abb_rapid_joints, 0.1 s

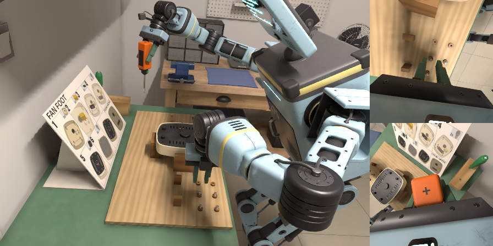R joints 121 48 -62 86 -87 87 -7, 619 -257 1105, 38 39 -84, 72 -70 0, 42. L joints 120 55 -95 124 -90 82 -24, 420 211 880, -1 -9 -100, -100 6 1, 24. Torso joints 378. Base. Camera 572 849 1450, -11 -86 -50, -99 8 9
T_ROB_R: MoveAbsJ [120.8,47.8,-61.8,86.0,-86.6,86.8,-6.7], vmax, fine, tool0;
T_ROB_R: g_MoveTo 41.9;
T_ROB_L: MoveAbsJ [119.5,54.5,-94.5,123.9,-89.7,81.9,-24.5], vmax, fine, tool0;
T_ROB_L: g_MoveTo 23.8;
Set_torso [377.7];
Set_base [0.0,0.0,0.0];

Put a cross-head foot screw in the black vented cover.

T_ROB_R: MoveAbsJ [120.8,47.9,-61.8,86.0,-86.6,86.8,-6.7], vmax, fine, tool0;
T_ROB_R: g_MoveTo 32.2;
T_ROB_L: MoveAbsJ [117.6,56.1,-95.5,124.0,-92.0,80.6,-25.9], vmax, fine, tool0;
